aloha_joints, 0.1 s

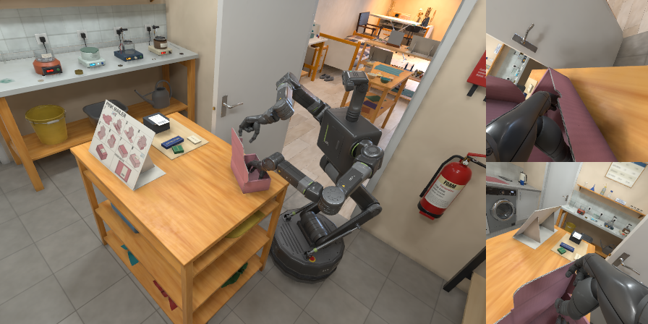R joints 130 2 -107 72 82 -97 122, 585 -9 1120, 29 7 -95, 57 -81 12, 29, tips 15 17 124, 15 78 125, 6 44 74, -10 40 66, -22 39 60. L joints 79 30 -77 96 82 -55 -33, 512 0 865, 27 -3 -96, -1 100 -3, 96, tips 15 12 123, 21 -101 126, 4 -106 125, -12 -107 122, -28 -103 103. Torso joints 232. Base. Camera 1000 1013 1807, -30 -74 -60, -95 30 11
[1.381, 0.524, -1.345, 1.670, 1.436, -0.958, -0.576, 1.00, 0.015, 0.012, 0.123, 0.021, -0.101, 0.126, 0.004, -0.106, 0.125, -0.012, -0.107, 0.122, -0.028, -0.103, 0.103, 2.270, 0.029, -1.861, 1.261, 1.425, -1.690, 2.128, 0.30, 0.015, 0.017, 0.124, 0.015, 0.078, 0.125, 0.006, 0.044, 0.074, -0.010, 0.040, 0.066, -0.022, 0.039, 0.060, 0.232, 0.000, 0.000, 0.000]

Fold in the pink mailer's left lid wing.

[1.371, 0.524, -1.355, 1.665, 1.429, -0.956, -0.578, 0.90, 0.019, 0.008, 0.123, 0.022, -0.092, 0.128, 0.004, -0.106, 0.125, -0.012, -0.107, 0.122, -0.028, -0.104, 0.103, 2.267, 0.027, -1.829, 1.261, 1.414, -1.633, 1.960, 0.30, 0.015, 0.017, 0.124, 0.015, 0.078, 0.125, 0.006, 0.044, 0.074, -0.010, 0.040, 0.066, -0.021, 0.039, 0.059, 0.231, 0.000, 0.000, 0.000]
